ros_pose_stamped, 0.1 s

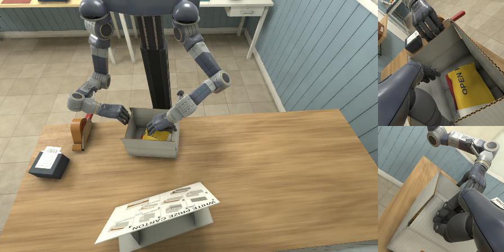R 419 -81 957, 0 44 -90, 0 90 44, 0, tips 15 41 124, 21 51 125, 5 48 124, -13 51 122, -28 53 109. L 488 115 978, 0 0 -100, 0 100 0, 96, tips 15 15 122, 21 -105 124, 4 -107 125, -12 -107 122, -28 -103 103. Base. Camera 958 232 1745, -54 1 -84, -3 100 3
right_pose: {position: {x: 0.4185, y: -0.0805, z: 0.9575}, orientation: {x: -0.001, y: 0.975, z: 0.224, w: 0.001}}
right_gripper: {position: 0.0000}
right_thumb: {thumb_x: 0.0150, thumb_y: 0.0408, thumb_z: 0.1239}
right_index: {index_x: 0.0213, index_y: 0.0511, index_z: 0.1253}
right_middle: {middle_x: 0.0046, middle_y: 0.0477, middle_z: 0.1240}
right_ring: {ring_x: -0.0125, ring_y: 0.0512, ring_z: 0.1219}
right_little: {little_x: -0.0280, little_y: 0.0529, little_z: 0.1090}
left_pose: {position: {x: 0.4884, y: 0.1148, z: 0.9780}, orientation: {x: 0.000, y: -1.000, z: -0.001, w: 0.001}}
left_gripper: {position: 0.0960}
left_thumb: {thumb_x: 0.0147, thumb_y: 0.0149, thumb_z: 0.1220}
left_index: {index_x: 0.0212, index_y: -0.1054, index_z: 0.1242}
left_middle: {middle_x: 0.0036, middle_y: -0.1066, middle_z: 0.1255}
left_ring: {ring_x: -0.0124, ring_y: -0.1070, ring_z: 0.1217}
left_little: {little_x: -0.0278, little_y: -0.1035, little_z: 0.1027}
base: {forward: 0.0000, left: 0.0000, turn_left: 0.000}

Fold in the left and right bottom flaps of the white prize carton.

right_pose: {position: {x: 0.4182, y: -0.0648, z: 0.9490}, orientation: {x: -0.001, y: 0.981, z: 0.195, w: 0.000}}
right_thumb: {thumb_x: 0.0155, thumb_y: 0.0439, thumb_z: 0.1232}
right_index: {index_x: 0.0210, index_y: 0.0484, index_z: 0.1242}
right_middle: {middle_x: 0.0037, middle_y: 0.0488, middle_z: 0.1243}
right_ring: {ring_x: -0.0126, ring_y: 0.0518, ring_z: 0.1219}
right_little: {little_x: -0.0279, little_y: 0.0532, little_z: 0.1090}
left_pose: {position: {x: 0.4887, y: 0.0975, z: 0.9752}, orientation: {x: 0.001, y: -1.000, z: 0.000, w: 0.000}}
left_gripper: {position: 0.0923}
left_thumb: {thumb_x: 0.0152, thumb_y: 0.0109, thumb_z: 0.1234}
left_index: {index_x: 0.0211, index_y: -0.1056, index_z: 0.1241}
left_middle: {middle_x: 0.0037, middle_y: -0.1064, middle_z: 0.1250}
left_ring: {ring_x: -0.0123, ring_y: -0.1072, ring_z: 0.1217}
left_little: {little_x: -0.0278, little_y: -0.1043, little_z: 0.1026}
base: {forward: 0.0000, left: -0.0001, turn_left: 0.000}
